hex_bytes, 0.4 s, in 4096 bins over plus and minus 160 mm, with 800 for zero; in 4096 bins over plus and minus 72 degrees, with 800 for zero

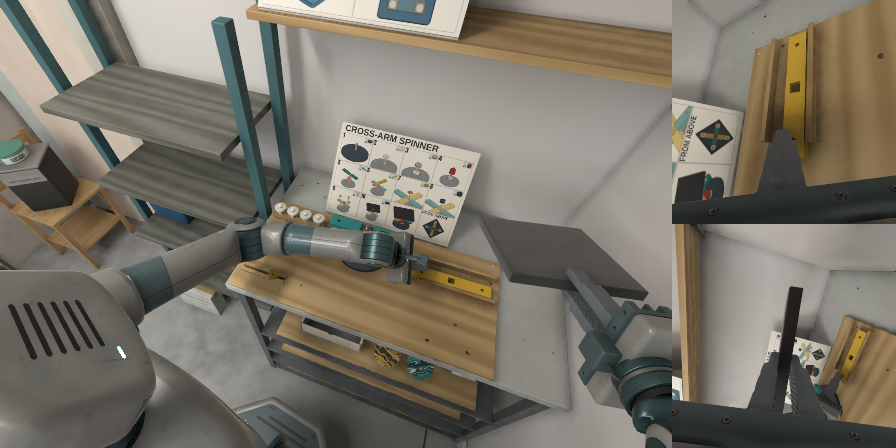R 379 448 253, 17 37 91, -6 93 -37, 16. L 262 805 504, 61 74 28, -12 43 -89, 0. Camera 851, 1 77 64, 100 -2 0

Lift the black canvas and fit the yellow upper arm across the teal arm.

8008007FB800800800FFF7737A1744802805802FFF
